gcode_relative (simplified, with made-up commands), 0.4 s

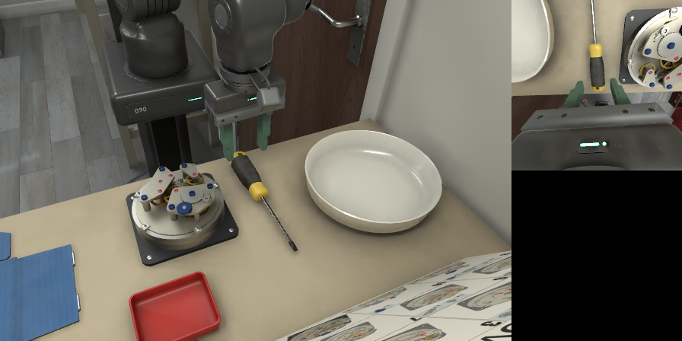R 506 66 66, 0 0 -100, 9 -100 0, 50. Camera 975 -101 485, -68 27 -69, 36 93 1

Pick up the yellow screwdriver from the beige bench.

G91 G1 X-3.8 Y-2.9 Z-8.3
